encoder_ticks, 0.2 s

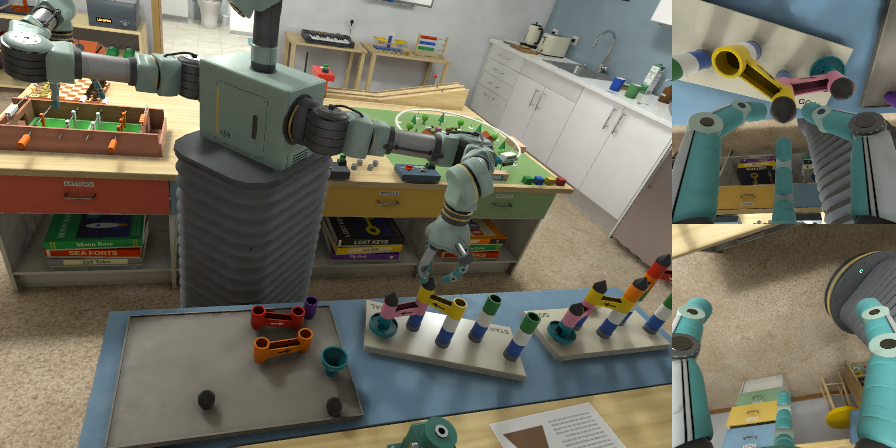R joints 96 25 74 115 36 124 -95, 164 -587 249, 0 0 -100, 0 100 0, 142, tips 0 -82 147, 71 41 147, -71 41 147. L joints 93 128 -82 123 -129 124 -68, 108 577 195, 0 0 -100, 94 -34 0, 40, tips 0 28 146, 24 -14 146, -24 -14 145. Torso joints 326. Base. Camera 906 669 777, -76 -33 -55, -50 85 17
3140,2328,2889,3359,2456,3461,969,142,0,-82,147,71,41,147,-71,41,147,3106,3508,1112,3448,577,3455,1276,40,0,28,146,24,-14,146,-24,-14,145,326,0,0,2048

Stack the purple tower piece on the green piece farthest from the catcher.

3140,2328,2889,3359,2456,3461,969,142,0,-82,147,71,41,147,-71,41,147,3104,3508,1115,3447,578,3456,1274,43,0,30,147,26,-15,146,-25,-15,146,326,0,0,2048
